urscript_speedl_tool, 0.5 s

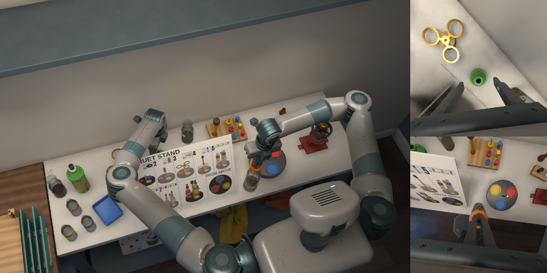R 270 1452 699, 0 100 0, 95 0 30, 11. L -137 1597 826, 0 100 0, 30 0 95, 87. Base. Camera 1678, 4 87 49, 100 -4 0

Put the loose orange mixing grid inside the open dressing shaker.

speedl(in_tool([-0.005, 0.004, 0.078, 0.00, 0.00, 0.00]), a=5) # right
rq_move(255) # right
speedl(in_tool([0.000, 0.000, 0.000, 0.00, 0.00, 0.00]), a=5) # left
rq_move(81) # left
set_base([0.000, 0.000, 0.000])
